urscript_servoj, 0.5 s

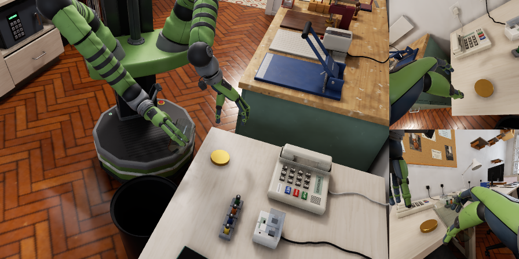R joints 6 49 14 117 -9 -54 11, 716 -37 827, 49 59 -64, 86 -21 46, 70, tips 14 0 146, 24 84 144, 6 85 144. L joints -24 50 -5 76 -52 68 106, 727 103 887, -5 -7 -100, -47 -88 8, 73, tips 22 -33 150, 24 -120 141, 6 -122 144. Torso joints 371. Camera 1476 -348 1621, -67 31 -68, 39 92 4
servoj([0.1120, 0.8501, 0.2421, 2.0483, -0.1652, -0.9435, 0.1849]) # right
rq_move(103) # right
set_thumb([0.014, 0.000, 0.146]) # right
set_index([0.024, 0.084, 0.144]) # right
set_middle([0.006, 0.085, 0.144]) # right
servoj([-0.4206, 0.8692, -0.0947, 1.3276, -0.9037, 1.1792, 1.8504]) # left
rq_move(97) # left
set_thumb([0.022, -0.033, 0.150]) # left
set_index([0.024, -0.120, 0.141]) # left
set_middle([0.006, -0.122, 0.144]) # left
set_torso([0.371])

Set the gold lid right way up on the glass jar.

rq_move(135) # right
set_thumb([0.016, 0.023, 0.149]) # right
set_index([0.022, 0.065, 0.141]) # right
set_middle([0.006, 0.075, 0.141]) # right
servoj([-0.3755, 0.8570, -0.0665, 1.4460, -1.0691, 0.8717, 1.6394]) # left
rq_move(101) # left
set_thumb([0.022, -0.034, 0.150]) # left
set_middle([0.006, -0.121, 0.144]) # left
